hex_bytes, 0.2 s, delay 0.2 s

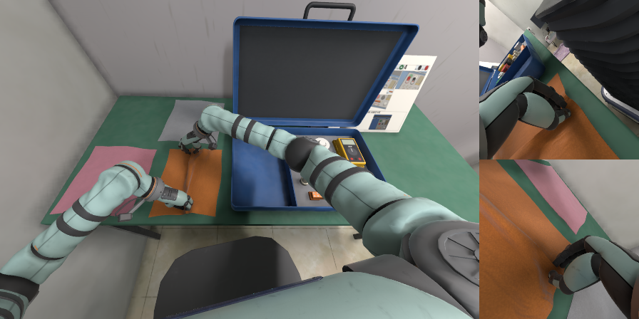R -168 533 369, -1 100 0, -100 -1 1, 13, tips 14 34 100, 17 54 103, 4 65 104. L -165 530 149, 0 100 0, -100 0 1, 0, tips 17 -37 102, 19 -49 105, 5 -43 106. Base. Head -12 49. Camera 1324, 3 85 53, 100 -3 0

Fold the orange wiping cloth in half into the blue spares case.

8008008008008008005607FA7D77F67FD8387FE801818802800800800800800800FFF800800800800800800800800800800800800800800
